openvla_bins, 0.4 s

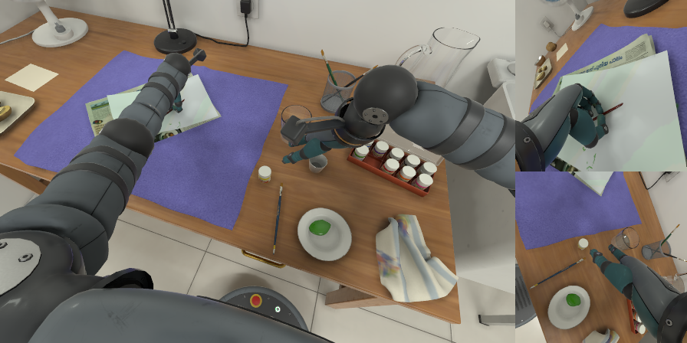R 123 10 459, 13 78 62, -26 -57 77, 48, tips 69 88 87, 35 146 93, 6 155 100, -23 148 93, -49 124 82. L -270 -196 745, 0 53 85, 86 44 -28, 0, tips 18 -37 106, 19 -53 107, 7 -44 65, -10 -42 58, -22 -41 53. Camera 1280, 0 -52 -85

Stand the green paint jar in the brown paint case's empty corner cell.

128 128 128 128 128 128 127 128 128 128 128 128 128 128 128 128 128 128 128 128 128 128 128 128 128 128 128 128 22 127 133 129 126 119 129 128 128 133 128 129 131 128 129 131
